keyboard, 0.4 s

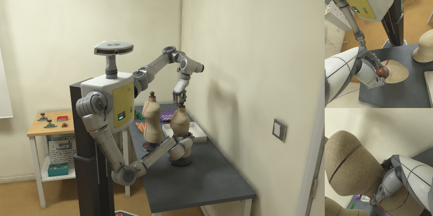R 130 787 1659, -28 7 96, 96 0 28, 88, tips 9 -6 134, 25 98 136, 6 98 135, -11 103 132. L 122 561 1672, 26 94 24, 68 -35 64, 35, tips 14 -25 134, 25 -76 135, 7 -77 136, -11 -44 71. Base. Camera 985, 0 34 94, 100 0 0

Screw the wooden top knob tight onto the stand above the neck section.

R> x15 L> d2 s3 q36 x1
